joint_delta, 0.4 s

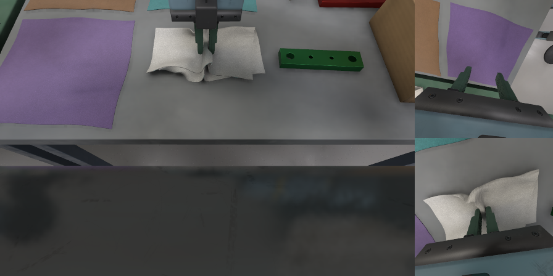R joints 143 9 -109 87 110 -76 71, 517 2 14, 0 0 -100, 1 -100 0, 11. L joints 148 56 -93 107 108 -102 -38, 477 294 134, 0 0 -100, -100 0 0, 56. Torso joints 310. Base. Head 0 69. Camera 200 0 324, 36 0 -93, 0 -100 0

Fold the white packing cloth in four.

R511503512497509483497494 L500500500500500500500500 B500500500 E501500
